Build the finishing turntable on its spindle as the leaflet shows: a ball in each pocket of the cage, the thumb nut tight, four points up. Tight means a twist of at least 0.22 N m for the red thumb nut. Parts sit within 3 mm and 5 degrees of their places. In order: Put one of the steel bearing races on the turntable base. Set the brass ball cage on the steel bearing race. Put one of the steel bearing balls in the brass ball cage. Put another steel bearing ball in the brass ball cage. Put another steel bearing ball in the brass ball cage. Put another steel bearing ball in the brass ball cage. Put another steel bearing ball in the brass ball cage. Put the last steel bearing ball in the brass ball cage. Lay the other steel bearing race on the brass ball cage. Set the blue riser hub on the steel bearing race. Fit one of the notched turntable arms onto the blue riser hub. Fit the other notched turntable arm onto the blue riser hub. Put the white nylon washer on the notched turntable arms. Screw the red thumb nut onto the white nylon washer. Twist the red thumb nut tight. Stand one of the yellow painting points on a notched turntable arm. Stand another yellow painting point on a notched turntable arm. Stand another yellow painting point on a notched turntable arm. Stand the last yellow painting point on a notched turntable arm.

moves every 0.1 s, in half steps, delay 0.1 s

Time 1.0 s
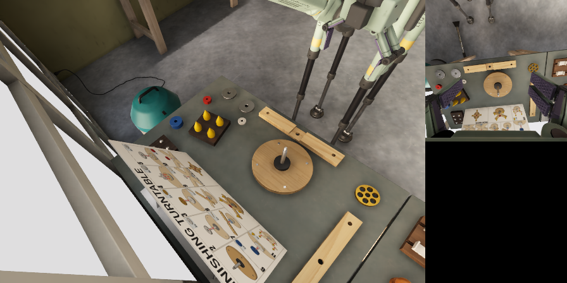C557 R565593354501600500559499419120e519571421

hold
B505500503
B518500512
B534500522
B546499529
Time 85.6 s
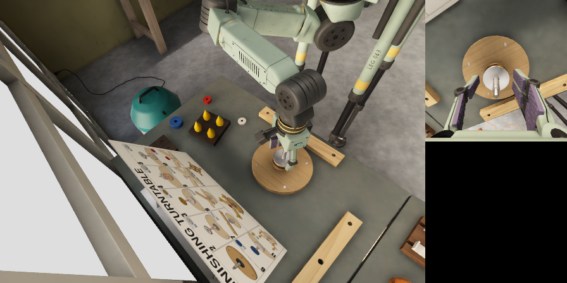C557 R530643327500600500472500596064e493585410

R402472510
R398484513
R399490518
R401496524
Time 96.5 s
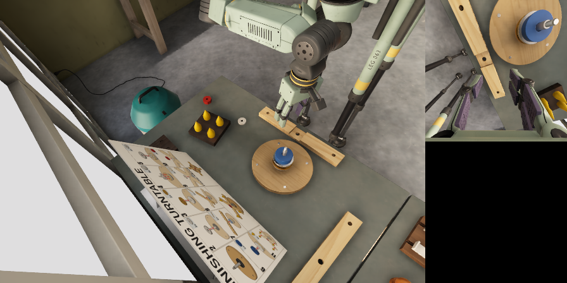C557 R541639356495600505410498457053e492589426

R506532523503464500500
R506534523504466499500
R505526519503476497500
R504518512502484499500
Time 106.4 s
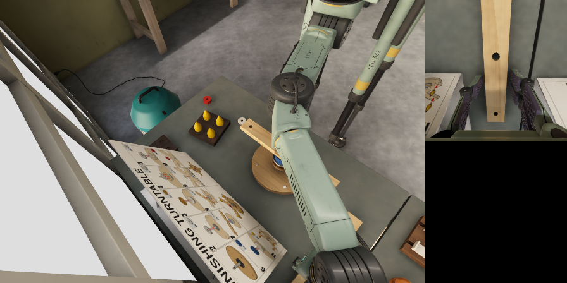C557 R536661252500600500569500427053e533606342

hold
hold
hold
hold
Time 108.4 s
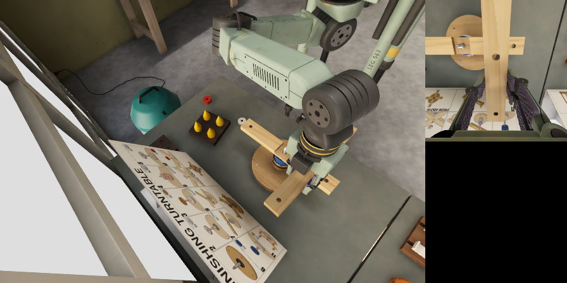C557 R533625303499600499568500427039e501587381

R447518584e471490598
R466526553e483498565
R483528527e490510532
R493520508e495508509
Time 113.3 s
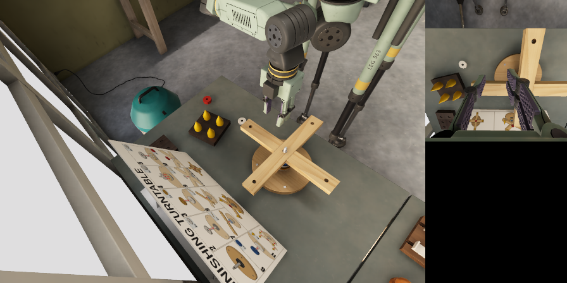C557 R528629353499600500568501427042e493587431

R467544583500500497500e524524609
R449550570e532518603
R437554556e527528578
R431556533
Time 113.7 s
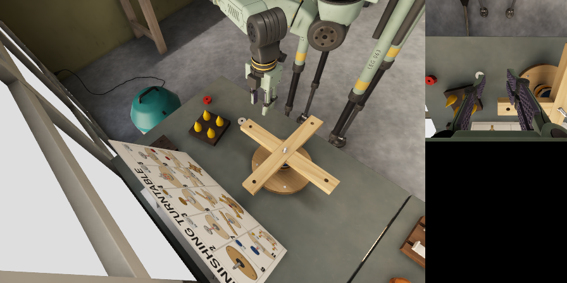C557 R519639370500600499568499427042e498591455

R429556517
R447546504
R470534498
R487518497
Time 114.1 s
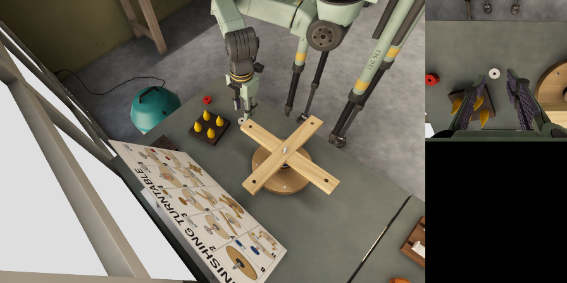C557 R506650373501600500568499427042e500600463

hold
hold
R500514500
R500530500
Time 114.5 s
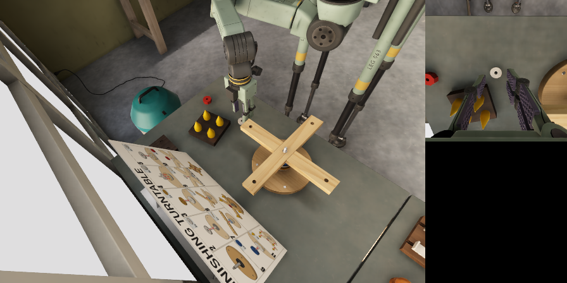C557 R505651373500600500568500427042e500601462

R500536500
R500534500
R500528500
R500518500
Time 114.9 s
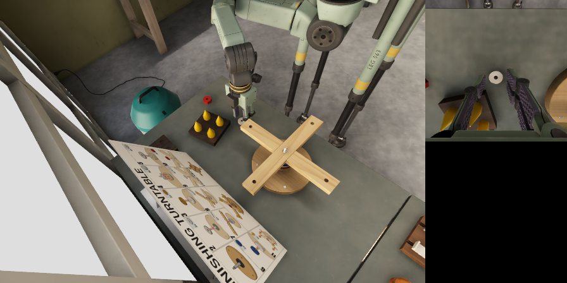C557 R506659373500600500568500427042e499604463

R500508500
R500504500
hold
R500500500500500500480
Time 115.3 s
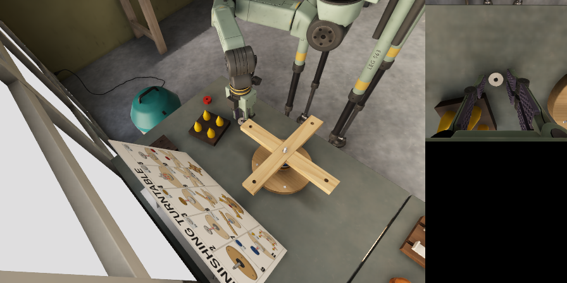C557 R505661373500600500568500427042e499606463

hold
hold
hold
hold
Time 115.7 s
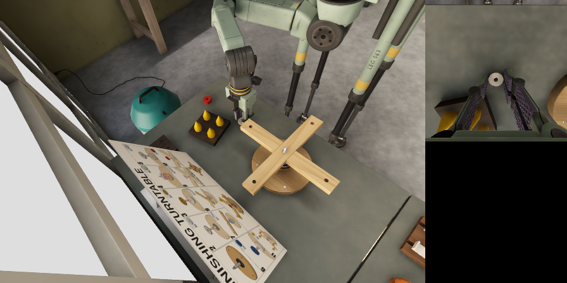C557 R505661373500600500568500427028e499606463

hold
R501496502
R507474502500500500492
R518452503
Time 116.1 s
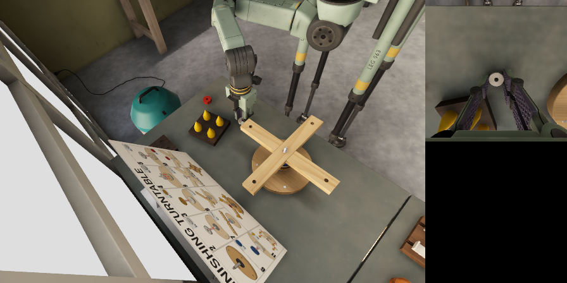C557 R506660373500600500568500427028e499605463

R547438503
R571432499
R582434487
R581436470
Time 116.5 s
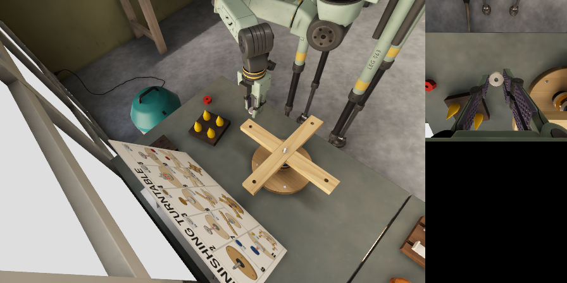C557 R517646373499600500568500427028e500598462

R574440448
R561446430e484436405
R545452412
R530456404
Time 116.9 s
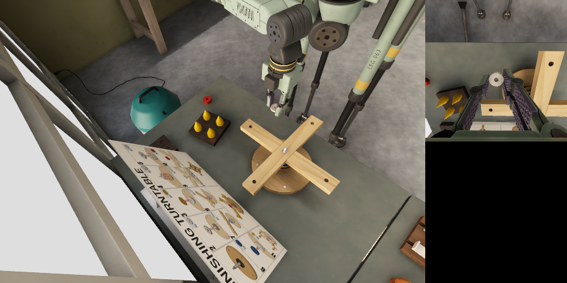C557 R532633361500600501568501427028e497585446

R514466396
R501474393e491502387
R491490394e491520394
R486508406
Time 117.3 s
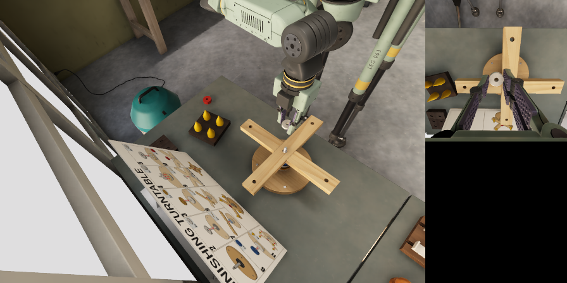C557 R535626338501600501568500427028e495579420

R488522438
R492528471
R495520491
R499508498
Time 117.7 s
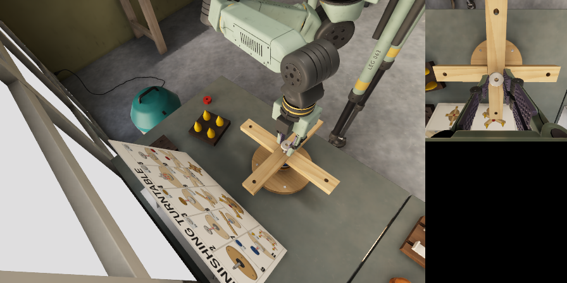C557 R532631327500600500568500427028e495581408

hold
hold
R498504501
R498508501
R500508500
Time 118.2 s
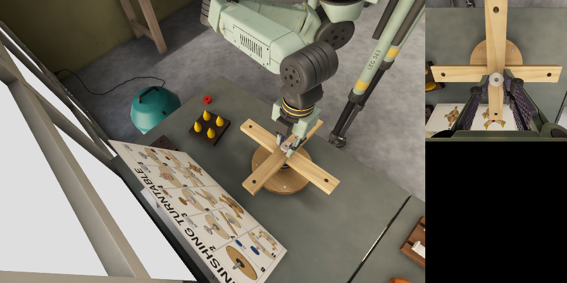C557 R532632327500600500568500427028e495582408

R500508500
hold
hold
hold
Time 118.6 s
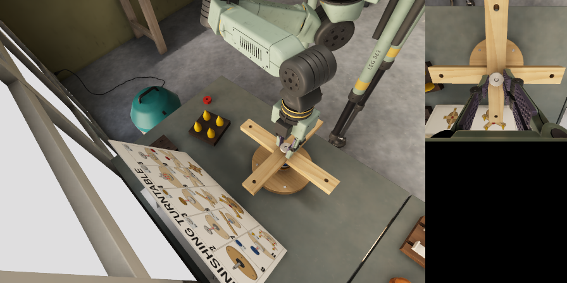C557 R532633327500600500568500427028e495583408

R500508500
R500514500
R500514500
R500510500
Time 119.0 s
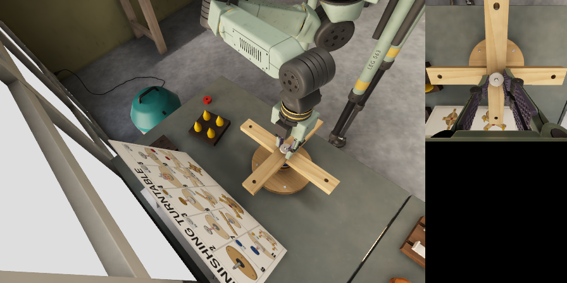C557 R532635327500600500568500427028e494583408

R500506500
R500504500498500501511
hold
R500500500500500500500
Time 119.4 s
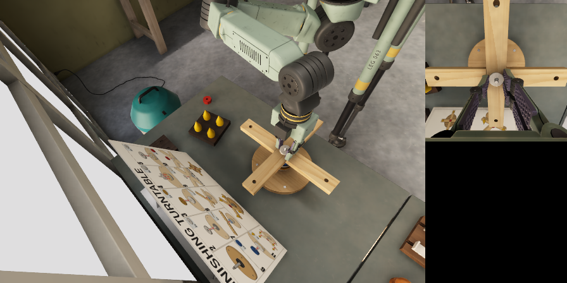C557 R532636327500600500568500427028e494584408

hold
R498496501
R495480504
R490462513500502500505
